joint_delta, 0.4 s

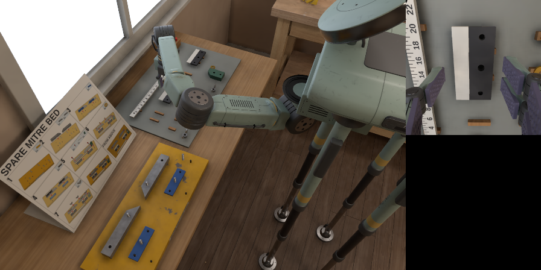R joints -44 107 89 98 73 89 37, 739 -59 59, 0 0 -100, -100 2 0, 66. Torso joints 596. Base. Camera 221 795 1007, 24 -57 -79, -92 -40 1

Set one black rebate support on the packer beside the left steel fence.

R501484518508518483496500 B500500500
